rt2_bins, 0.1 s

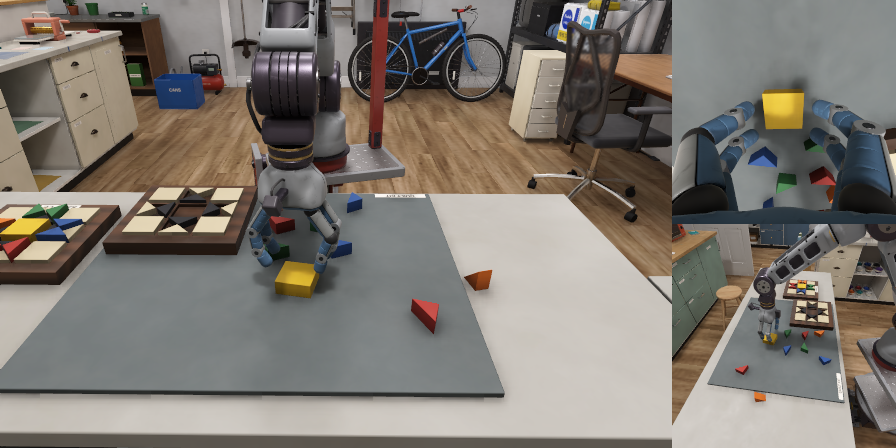R 854 -158 67, 0 0 -100, -45 -89 0, 64, tips 19 -40 146, 18 40 146, -18 39 147, -18 -40 146. Camera 1404 -242 443, -83 22 -50, 26 97 0

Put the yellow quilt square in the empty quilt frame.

0 128 129 122 128 128 128 125 128 128 128 128 128 128 128 128 128 128 128 128
